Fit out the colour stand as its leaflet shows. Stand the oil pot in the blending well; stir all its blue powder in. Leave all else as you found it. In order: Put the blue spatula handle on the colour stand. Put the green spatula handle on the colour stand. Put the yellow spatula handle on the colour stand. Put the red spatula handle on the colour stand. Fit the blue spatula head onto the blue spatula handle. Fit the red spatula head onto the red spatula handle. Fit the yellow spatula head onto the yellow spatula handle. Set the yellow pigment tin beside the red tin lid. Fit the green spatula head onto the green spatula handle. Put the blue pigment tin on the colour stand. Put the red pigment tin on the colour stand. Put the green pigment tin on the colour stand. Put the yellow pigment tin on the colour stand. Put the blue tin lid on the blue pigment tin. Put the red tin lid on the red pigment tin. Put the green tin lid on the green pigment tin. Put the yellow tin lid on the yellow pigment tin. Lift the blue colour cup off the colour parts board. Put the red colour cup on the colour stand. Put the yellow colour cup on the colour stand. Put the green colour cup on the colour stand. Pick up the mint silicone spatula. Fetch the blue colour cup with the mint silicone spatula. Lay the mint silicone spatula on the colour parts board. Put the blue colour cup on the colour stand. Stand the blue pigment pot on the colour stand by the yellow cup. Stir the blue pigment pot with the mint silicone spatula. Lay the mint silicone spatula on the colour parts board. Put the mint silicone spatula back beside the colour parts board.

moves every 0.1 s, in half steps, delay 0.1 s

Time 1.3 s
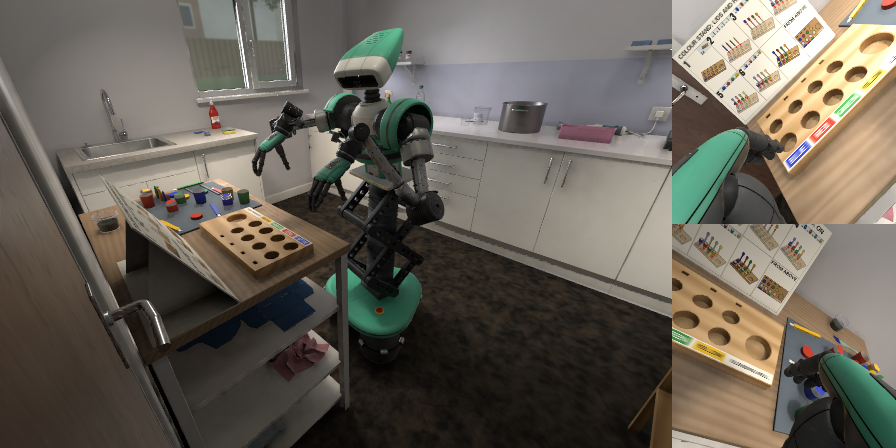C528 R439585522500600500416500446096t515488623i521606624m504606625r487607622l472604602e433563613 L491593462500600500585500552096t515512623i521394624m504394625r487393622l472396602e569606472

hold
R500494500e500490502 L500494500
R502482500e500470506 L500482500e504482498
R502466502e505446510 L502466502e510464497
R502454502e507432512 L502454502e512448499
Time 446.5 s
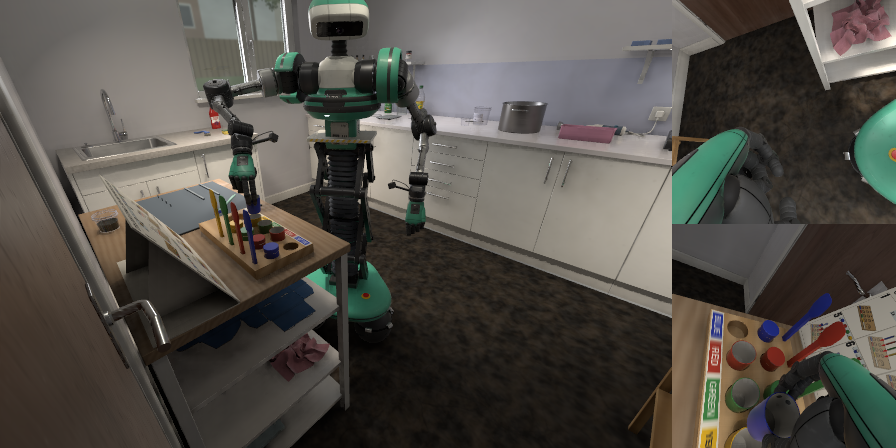C528 R437592468500600501517501402038t515519624i524572626m507573625r490543556l478542550e387522562 L572655527511590541524457587012t517472607i518433608m506457574r490460566l478461559e596564601

R587492422498510500500e566510413
R581492415498510500500e577508415
R574496409498510500500
R566512411498510500500
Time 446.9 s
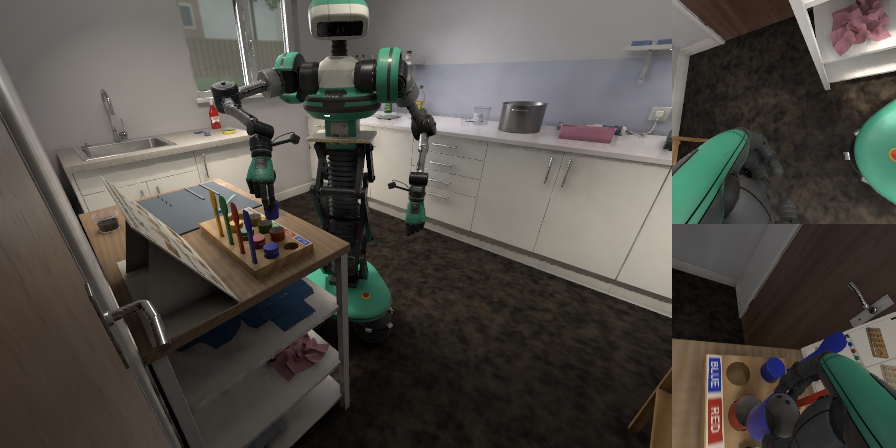C528 R452591454500600501511501401038t515519624i524572626m507573625r490543556l478542550e398523548 L572655528511590541524457587012t517472607i518433608m506457574r490460566l478461559e596565601

R557536422498510500500
R540548443498508500500
R520548469498506500500
R503536488
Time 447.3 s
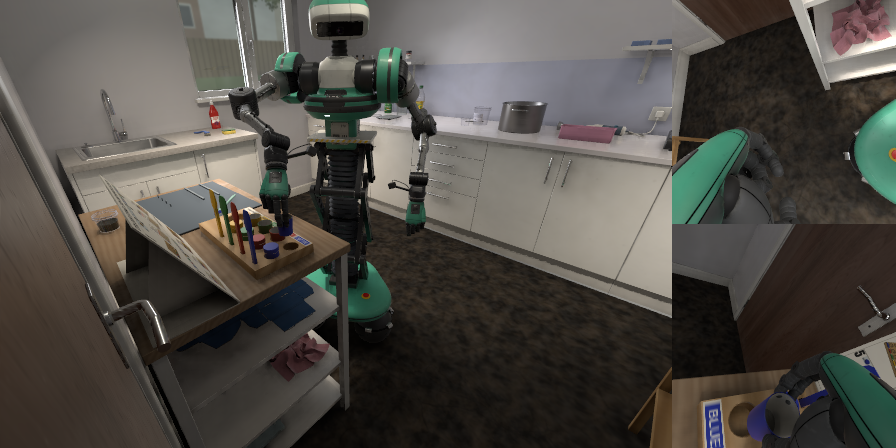C528 R464599440500600501505501400038t515519624i524572626m507573625r490543556l478542550e419529536 L572655527511590541524457587012t517472607i518433608m506457574r490460566l478461559e596565601

R498524498498502502500
R498512500
R500506500
R500502498
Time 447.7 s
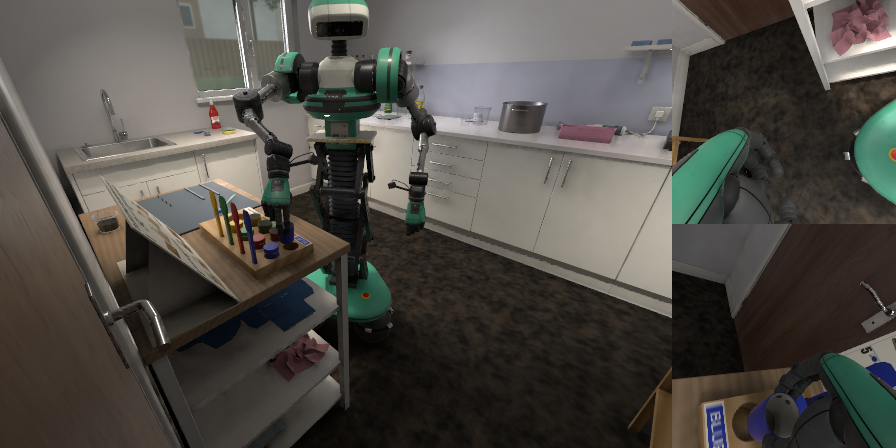C528 R464602439499600500504500400038t515519624i524572626m507573625r490543556l478542550e421531535 L572655528511590541524457587012t517472607i518433608m506457574r490460566l478461559e596565601

hold
R500500500
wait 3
R500500500
R502502500500500498500
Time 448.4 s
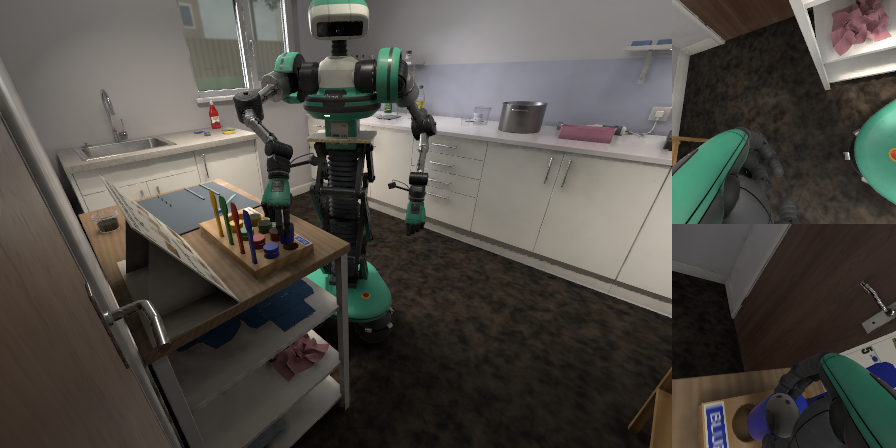C528 R464603439499600500504500400038t515519624i524572626m507573625r490543556l478542550e421531535 L572655528511590541524457587012t517472607i518433608m506457574r490460566l478461559e596565601

R506506502
R508508503500500496500
R508508503
R506508502498500496500
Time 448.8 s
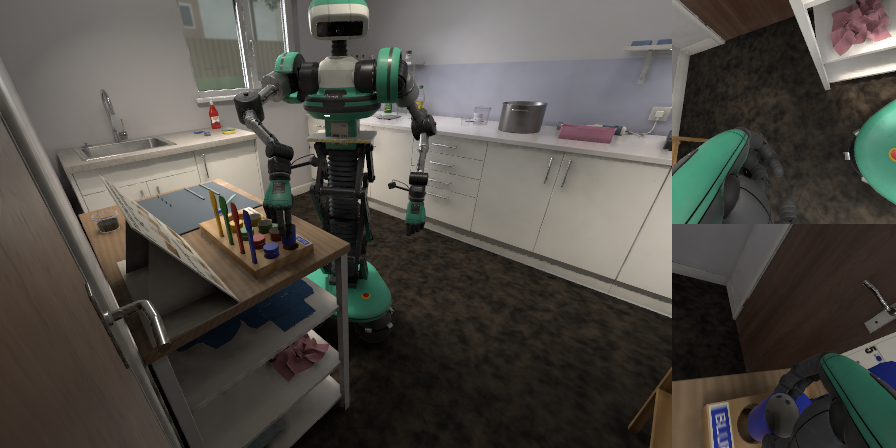C528 R465604440501600500504500400038t515519624i524572626m507573625r490543556l478542550e421532535 L572655528511590541524457587012t517472607i518433608m506457574r490460566l478461559e596565601

R506510500
R502512500
R500512500
R498510500
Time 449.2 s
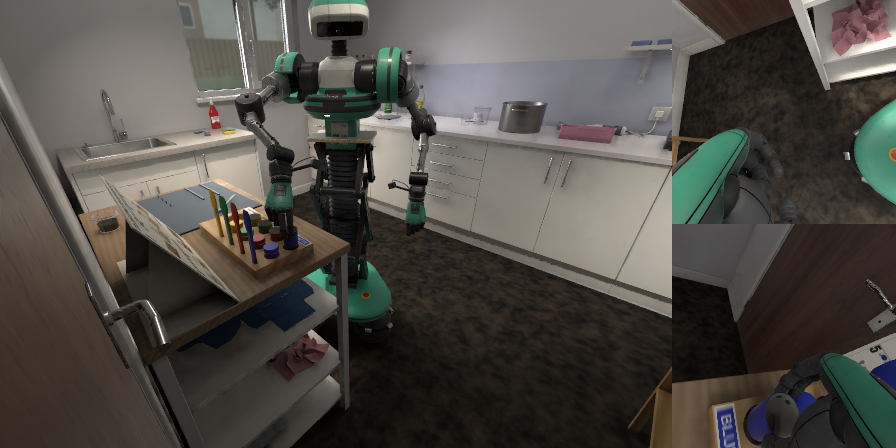C528 R466606440503600499504499400038t515519624i524572626m507573625r490543556l478542550e422533536 L572655528511590541524457587012t517472607i518433608m506457574r490460566l478461559e596565601

R500510500
R500512500
R500512500
R500512500e506498498
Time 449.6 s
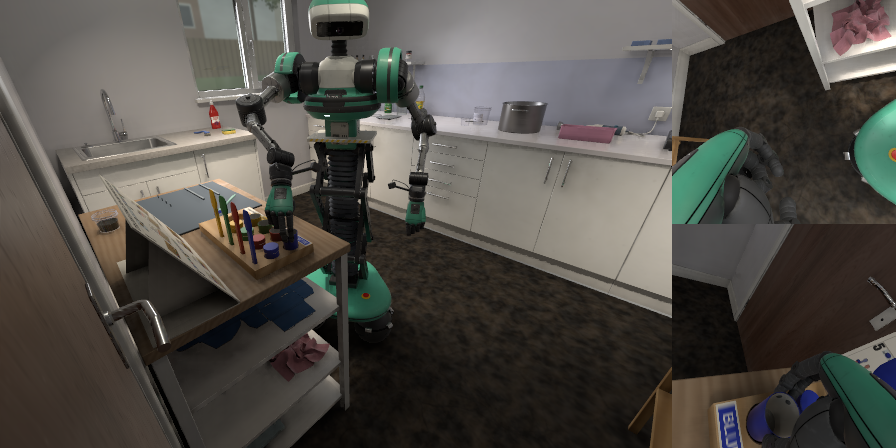C528 R466609440503600499504499400038t515519624i524572626m507573625r490543556l478542550e423535536 L572655528511590541524457587012t517472607i518433608m506457574r490460566l478461559e596565601

R500512500
R500512500
R500512502
R500512502m499494499
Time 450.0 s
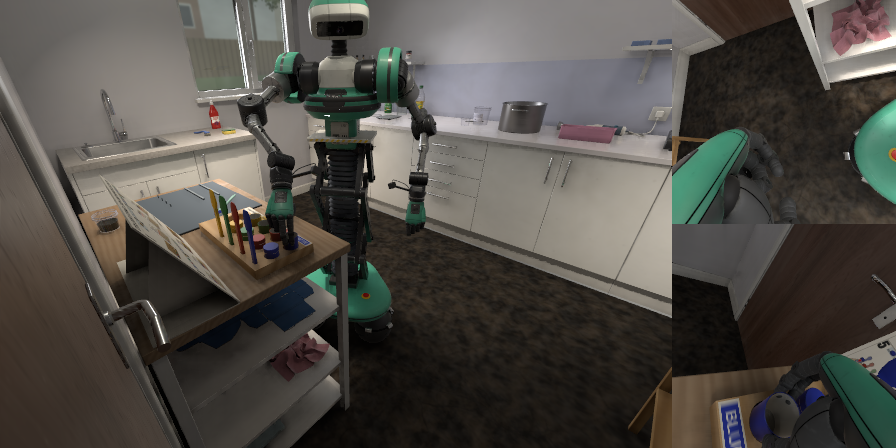C528 R466611440503600499504499400038t515519624i524572626m507573625r490543556l478542550e424535535 L572655528511590541524457587012t517472607i518433608m506457574r490460566l478461559e596565601

R500512500
R500512500
R500510500
R500510500
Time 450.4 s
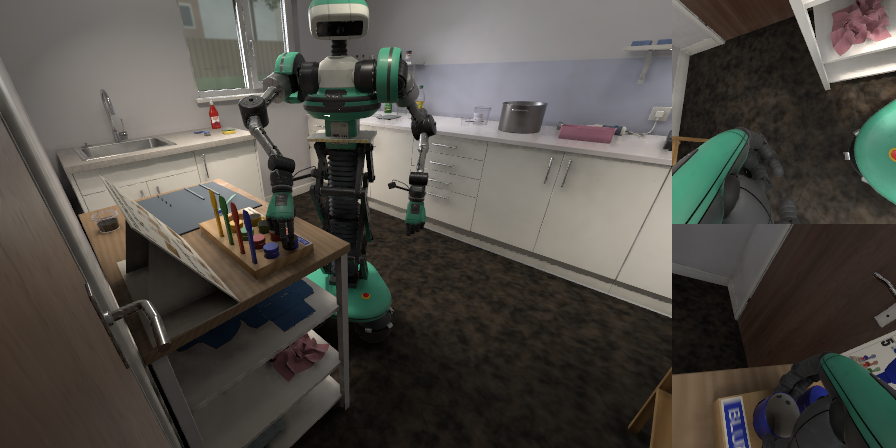C528 R466613440503600499504499400038t515520624i524572626m506573625r490543556l478542550e425536535 L572655528511590541524457587012t517472607i518433608m506457574r490460566l478461559e596565601

R500500500
hold
hold
hold
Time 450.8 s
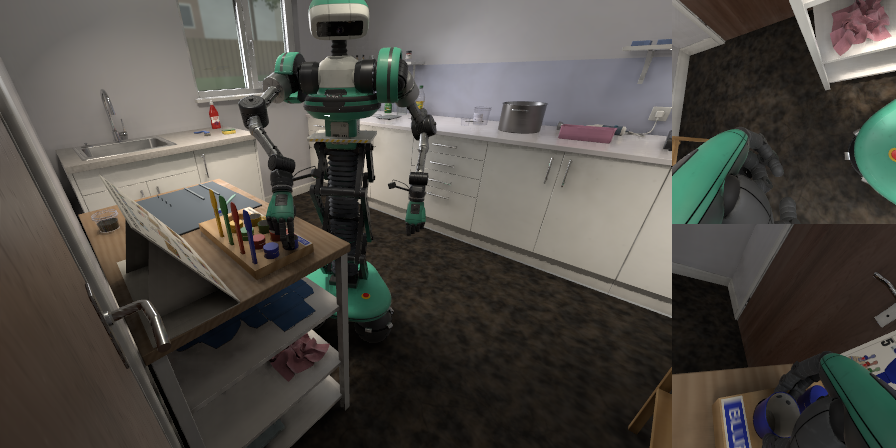C528 R466613440503600499504499400038t515520624i524572626m506573626r490543556l478542550e425536535 L572655528511590541524457587012t517472607i518433608m506457574r490460566l478461559e596565601

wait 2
R500502500t500510499i499494499m500495499
Rt500503500i500498500m500498500
Rt500499500i500501500m500501500
Rt500499500i500502500m500502500
Rt500498500i500502500m500502500
R500498500t500498500i500503500m500503500
R498478502t500494500i500507500m500506500r500499502l500499501
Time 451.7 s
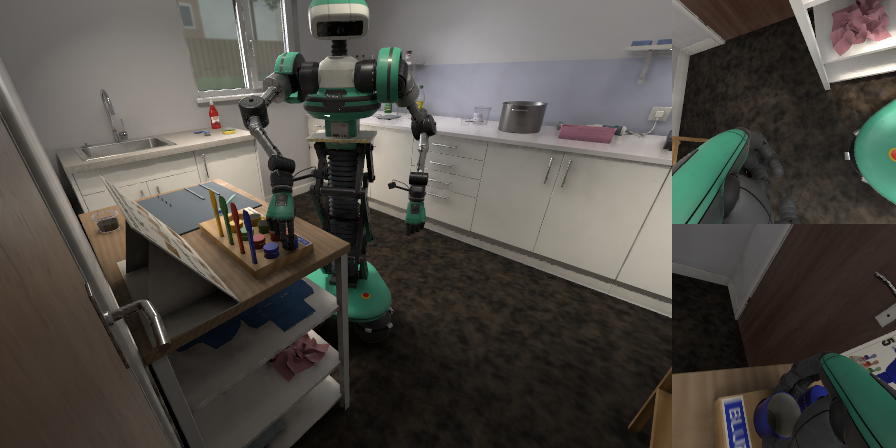C528 R466613440503600499504499400042t515517624i524574626m506575626r490543556l478542550e425536535 L572655528511590541524457587012t517472607i518433608m506457574r490460566l478461559e596565601

R490454507t500496500r500498504l500499503
R467438520496498500500r500499503l501498506
R442438538492498501500r500499506l500499504
R421436551490496499500r500499505
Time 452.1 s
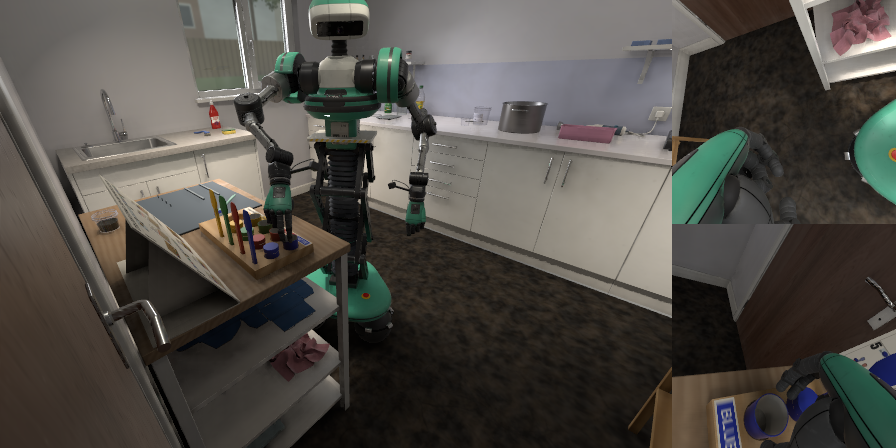C528 R462604442502600497505497400053t515513624i524581626m506581626r490541559l478540554e413531539 L572655527511590541524457587012t517472607i518433608m506457574r490460566l478461559e596565601

R416436558490496499500r500500504l500500502e396464567
R414434558490496499500r500500502e403460577
R416436560490494499500t500497500i500502500m500502500r500500502e413464582
R414438560490494499500t500492500i500508500m500508500l500500502e424470587
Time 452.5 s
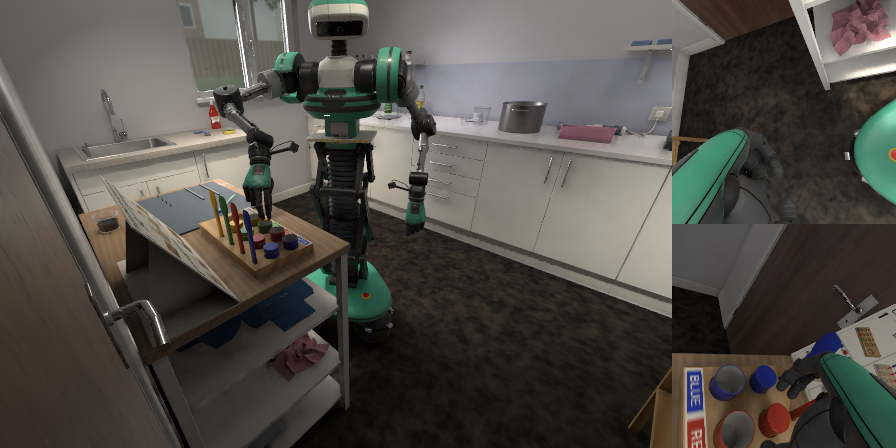C528 R445591453503599489507488401053t515513624i524581626m506581626r490541564l478540557e393524554 L572655528511590541524457587012t517472607i518433608m506457574r490460566l478461559e596565601

R414440560490494499500t500487500i500513500m500513500e432466593
R412438558490496499500t500483500i500516499m500517499r500500501
R412440558490496499500t500485499i500514499m500515499l501500501
R412438558490494499500t500491500
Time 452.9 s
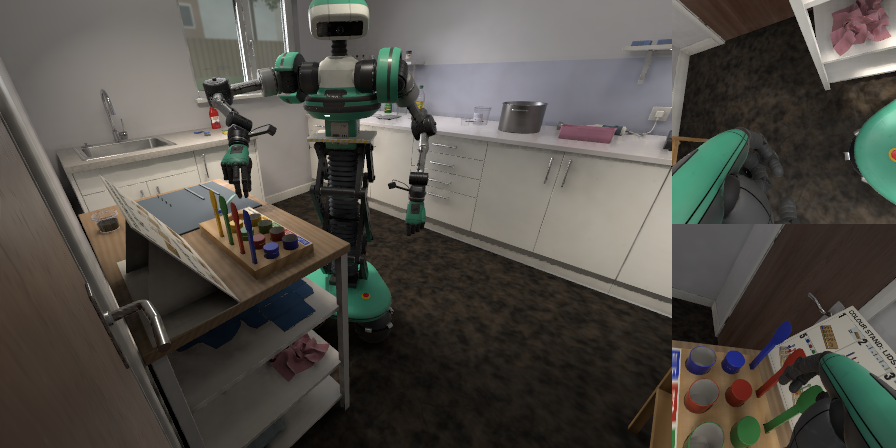C528 R427579464504598481510481402083t515498625i524596626m506596626r490540566l478540559e381518573 L572655528511590541524457587012t517472607i518433608m506457574r490460566l478461559e596565601

R414440560490494499500t500496500l501499501
R412440560488494499500
R412440560488496499500
R412440558490496499500
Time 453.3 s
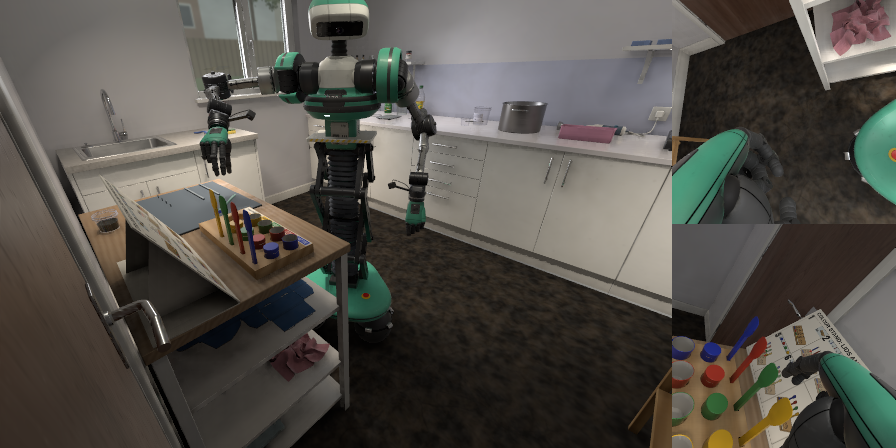C528 R410567475505596473514472405096t515491624i524602625m506603625r490540566l479539560e376514594 L572655528511590541524457587012t517472607i518433608m506457574r490460566l478461559e596565601

R414440558490494499500
R412440558490494499500
R411440556488496499500
R413442554488496499500
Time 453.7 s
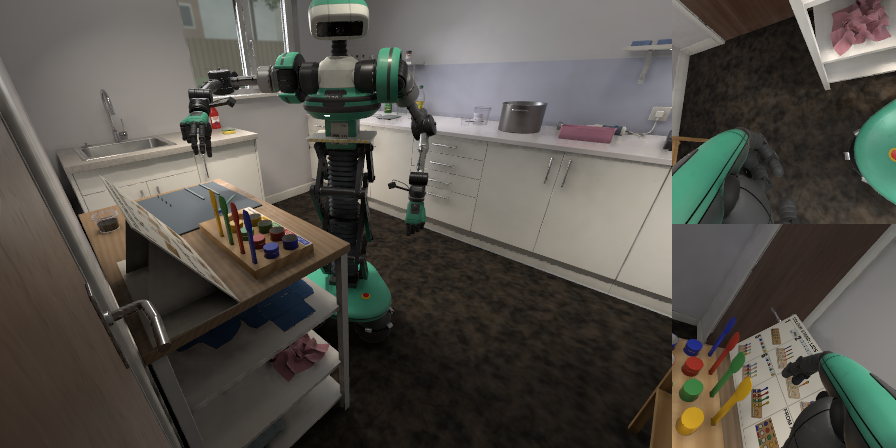C528 R392554486507594466517465408096t515491624i524602625m506603625r490540566l479539560e376511611 L572655528511590541524457587012t517472607i518433608m506457574r490460566l478461559e596565601

R419446551490496499500
R435458542492496499500
R452470531
R473484516498498498500
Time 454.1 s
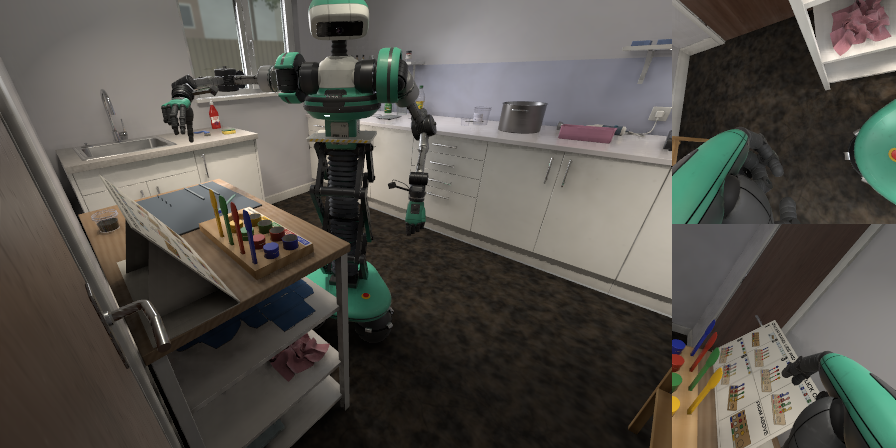C528 R377545495508591459518458411096t515491624i524602625m506603625r490540566l479539560e378510620 L572655528511590541524457587012t517472607i518433608m506457574r490460566l478461559e596565601

hold
hold
hold
R500500500
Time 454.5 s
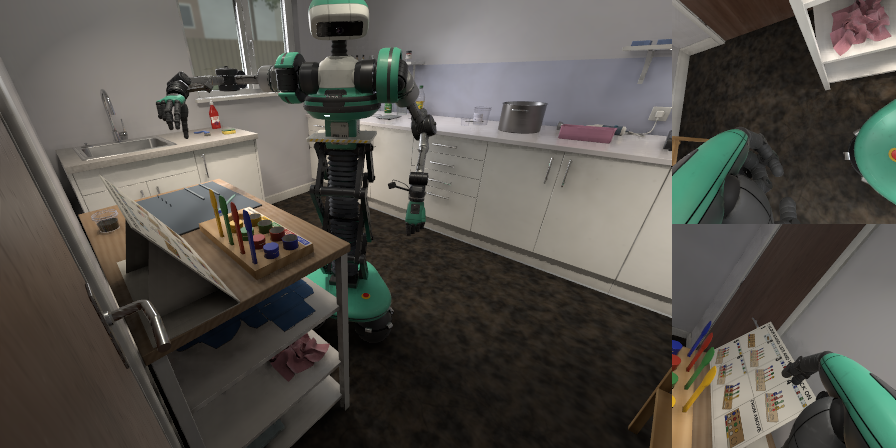C528 R375543497509591459519458411096t515491624i524602625m506603625r490540566l479539560e378510620 L572655528511590541524457587012t517472607i518433608m506457574r490460566l478461559e596565601

B499497500
B496490501
B492481501
B488473502
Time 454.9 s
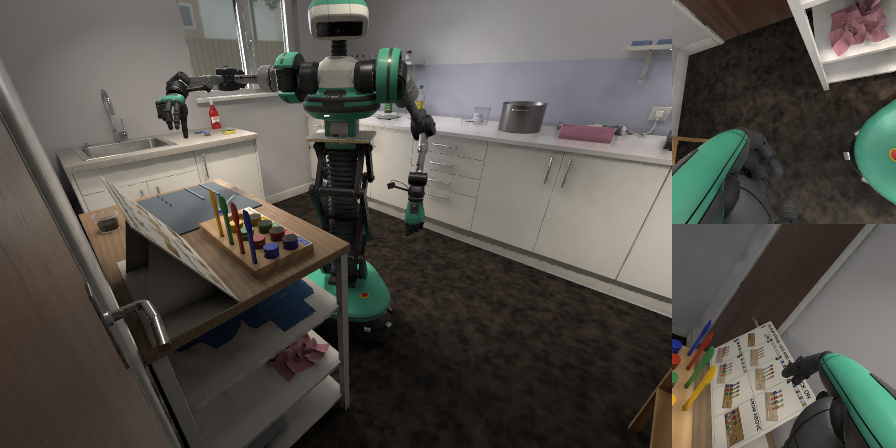C528 R373543498509591459519458411096t515491624i524602625m506603625r490540566l479539560e375510623 L570655530511590542524457587012t517472607i518433608m506457574r490460566l478461559e593565603

B486468502
B486467502
B489472502
B492481502
